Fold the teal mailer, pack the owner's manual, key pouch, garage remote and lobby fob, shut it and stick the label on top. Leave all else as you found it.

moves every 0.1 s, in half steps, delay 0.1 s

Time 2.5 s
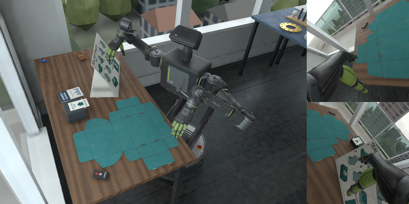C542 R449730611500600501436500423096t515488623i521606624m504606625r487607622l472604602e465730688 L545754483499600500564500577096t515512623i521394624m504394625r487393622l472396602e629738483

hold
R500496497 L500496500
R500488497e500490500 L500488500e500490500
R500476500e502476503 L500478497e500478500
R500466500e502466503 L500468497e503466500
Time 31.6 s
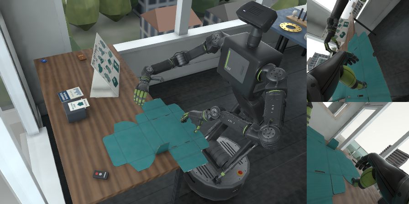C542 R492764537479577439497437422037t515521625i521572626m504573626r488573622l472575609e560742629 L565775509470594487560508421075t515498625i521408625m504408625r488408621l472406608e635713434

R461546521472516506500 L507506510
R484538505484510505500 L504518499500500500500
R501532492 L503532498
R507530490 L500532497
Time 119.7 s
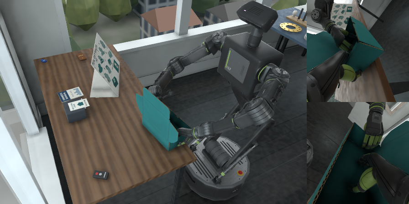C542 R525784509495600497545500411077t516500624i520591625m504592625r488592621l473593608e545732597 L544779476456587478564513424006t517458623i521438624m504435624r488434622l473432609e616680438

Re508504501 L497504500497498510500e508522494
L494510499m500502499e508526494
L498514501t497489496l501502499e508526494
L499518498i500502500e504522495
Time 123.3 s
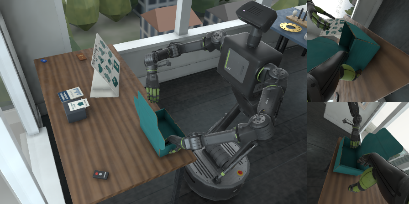C542 R513748537502599487512487402082t515498625i521595625m504595625r488596621l473596606e544721628 L533778462459591490538507408004t517456623i521437625m504437624r487436621l473434609e624697434

Lt499490495i499508497m500502499
Lt501500500i501500500m500501500r500501500l500499500
Lt500502500i500498500m500498500r500498500l500497500
Lt500504500i500496500m500495500r500495500l500495500
Lt499514500i500491500m500491500r500491500l500492500
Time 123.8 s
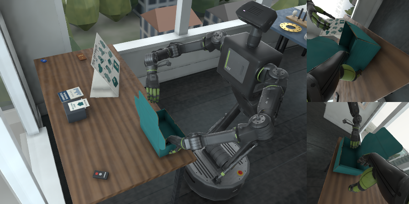C542 R513748537502599487512487402082t515498625i521595625m504595625r488596621l473596606e544721628 L533778462459591490538507408007t517458623i522435625m504436624r487436621l473433609e623697435

Lt498517501i500491500m500491501r500494500l500496500
Li500497500m500497501r500499500
Lt499507501i500503500m500503501
Lr500501500
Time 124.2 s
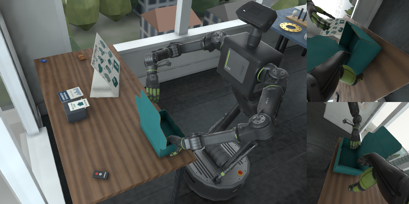C542 R513748537502599487512487402082t515498625i521595625m504595625r488596621l473596606e544721628 L533778462459591490538507408031t515473624i521427625m504427625r487429621l473427609e623697435

hold
hold
L501468502
L501436502
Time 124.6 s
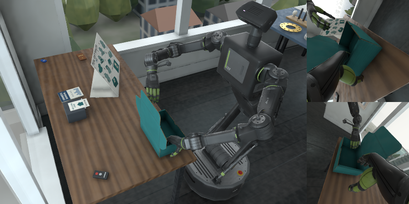C542 R513748537502599487512487402082t515498625i521595625m504595625r488596621l473596606e544721628 L533778462459591490538507408030t515475624i521431625m504431625r487430621l473428609e623697435

R503498500 L500416500
L503414500501498502500
L505414496504496502500
L507418492508492504500
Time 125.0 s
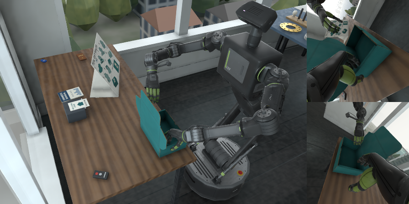C542 R513748537502599487512487402082t515498625i521595625m504595625r488596621l473596606e544721628 L533763462458590489539507408030t515475624i521431625m504431625r487430621l473428609e626686433

L509426489516484508500
L514436485522478513500
L516442481525478514500
L514444482525478514500
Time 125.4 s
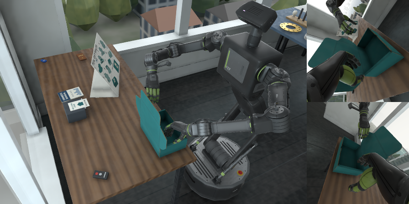C542 R513748537502599487512487402082t515498625i521595625m504595625r488596621l473596606e544721627 L534747460454589494548519414030t515475624i521431625m504431625r487430621l473428609e635681429

L514446482523476515500
L515446484523476515500
L515444484523478515500
L514444485523478515500
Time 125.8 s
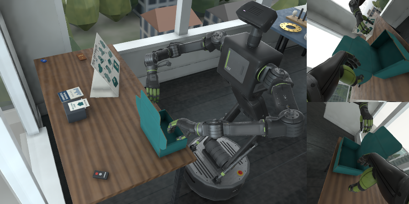C542 R513748537502599487512487402082t515498625i521595625m504595625r488596621l473596606e544721627 L537735456445584501558539429030t515475624i521431625m504431625r487430621l473428609e647682426

L513444483523476515500
L514444482523476515500
L515444484523478515500
L514444485523478515500
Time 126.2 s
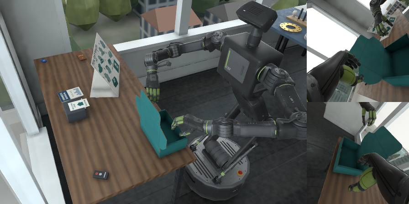C542 R513748537502599487512487402082t515498625i521595625m504595625r488596621l473596606e544721627 L539723452436577505564557448030t515475624i521431625m504431625r487430621l473428609e657685425

L514446485525478514500
L514446485525476514500
L514444485523476515500
L515444487523478515500
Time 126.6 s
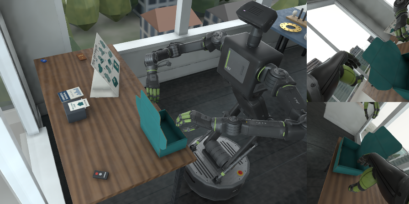C542 R513748536502599487512487402082t515498625i521595625m504595625r488596621l473596606e544721627 L542712449427568506564571471030t515475624i521431625m504431625r487430621l473428609e666687425

L514444485523478515500
L512446486522478516500
L507464492514486509500
L504486499505494504500
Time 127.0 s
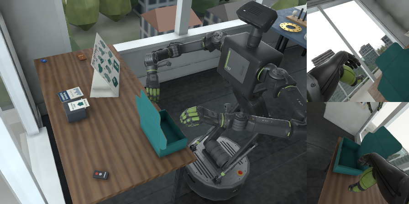C542 R513748536502599487512487402082t515498625i521595625m504595625r488596621l473596606e544721627 L544700445419559505559581494030t515475624i521431625m504431625r487430621l473428609e671691426

hold
hold
B500499499
B499491493
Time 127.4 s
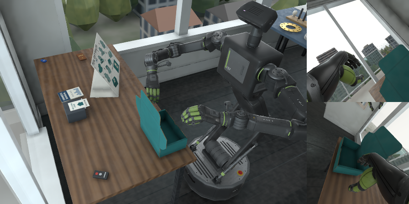C542 R513748536502599487512487402082t515498625i521595625m504595625r488596621l473596606e544721627 L544698445418558504558582498030t515475624i521431625m504431625r487430621l473428609e672691426

B496477482
R499498508497500500500 B493462471
R496500518 B492453463
B492450461
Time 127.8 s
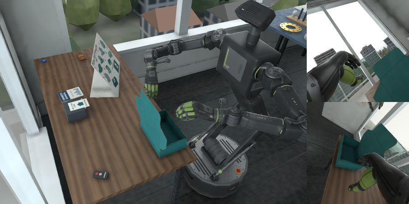C542 R510748550501599487508487401082t515498625i521595625m504595625r488596621l473596606e545721641 L537699456419557508557582495030t515475624i521431625m504431625r487430621l473428609e663691433

B492454464
B494465472
B497480484
L507502482 B500493494
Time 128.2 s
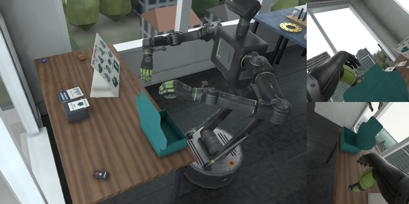C542 R504748586500599485497485401082t515498625i521595625m504595625r488596621l473596606e549722669 L521698491420558516557581488030t515475624i521431625m504431625r487430621l473428609e644691450

B506497496
B513493490
B519487484
B525481479
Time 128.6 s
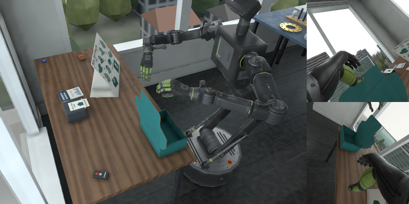C542 R502747588499599487495487401082t515498625i521595625m504595625r488596621l473596606e547722673 L517699492420557518556582488030t515475624i521431625m504431625r487430621l473428609e638691453

B531476474
B537472469
B541469465
B546466461
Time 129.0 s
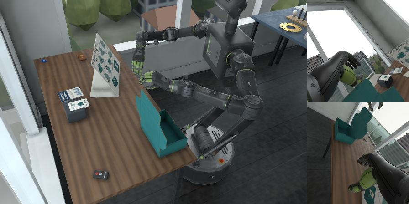C542 R487748605498599486487486402082t515498625i521595625m504595625r488596621l473596606e539722686 L494698509422558524555582483030t515475624i521431625m504431625r487430621l473428609e612691458

B549463458
B552460455
B554458453
B556457452
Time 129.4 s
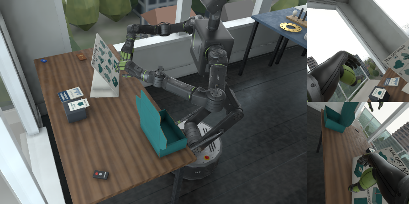C542 R466748632497599487476486404082t515498625i521595625m504595625r488596621l473596606e528722706 L461699535425558534553582477030t515475624i521431625m504431625r487430621l473428609e573691472

B557456450
B557456450
B557457451
B555458453
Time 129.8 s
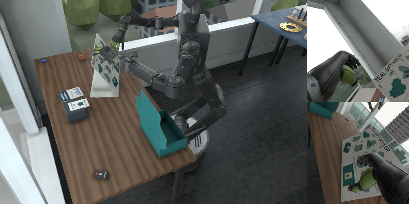C542 R446748668495599487462486409082t515498625i521595625m504595625r488596621l473596606e518722732 L427699573431558544549582469030t515475624i521431625m504431625r487430621l473428609e528691493

B553459454
B550461457
B548464459
B544467463
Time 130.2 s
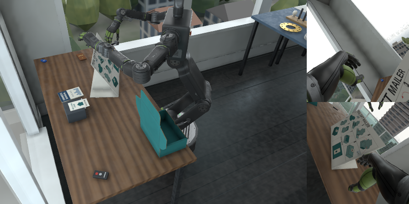C542 R432748704493599488450486415082t515498625i521595625m504595625r488596621l473596606e512722757 L400699613438558553544582463030t515475624i521431625m504431625r487430621l473428609e490691519

B539471466
B533475472
B528479476
B522484481
